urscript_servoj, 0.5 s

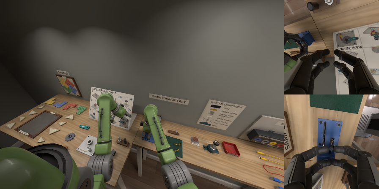R joints -36 26 30 57 60 -142 -97, 508 132 51, -1 8 -100, -99 -17 0, 9, tips 18 -12 130, 18 12 130, -18 7 131, -18 -7 131. L joints 23 -12 70 73 81 -147 -58, 529 296 157, 38 -22 -90, 29 95 -10, 10, tips 18 13 147, 18 -13 147, -18 -13 146, -18 13 147. Torso joints 752. Base. Camera 117 31 715, 77 26 -59, 32 -95 0
servoj([-0.6206, 0.4451, 0.5203, 0.9935, 1.0493, -2.4776, -1.6915]) # right
rq_move(237) # right
set_thumb([0.018, -0.012, 0.130]) # right
set_index([0.018, 0.012, 0.130]) # right
set_middle([-0.018, 0.007, 0.131]) # right
set_ring([-0.018, -0.007, 0.131]) # right
servoj([0.4067, -0.2132, 1.2188, 1.2696, 1.4219, -2.5663, -1.0140]) # left
rq_move(234) # left
set_thumb([0.018, 0.013, 0.147]) # left
set_index([0.018, -0.013, 0.147]) # left
set_middle([-0.018, -0.013, 0.146]) # left
set_ring([-0.018, 0.013, 0.147]) # left
set_torso([0.752])
set_base([0.000, 0.000, 0.0000])

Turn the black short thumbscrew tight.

servoj([-0.6204, 0.4208, 0.5632, 0.9706, 0.9897, -2.4182, -1.4200]) # right
rq_move(255) # right
set_thumb([0.018, -0.009, 0.129]) # right
set_index([0.018, 0.006, 0.128]) # right
set_middle([-0.018, 0.003, 0.128]) # right
set_ring([-0.018, -0.004, 0.128]) # right
set_ring([-0.018, 0.013, 0.146]) # left
set_base([0.000, 0.000, 0.0002])
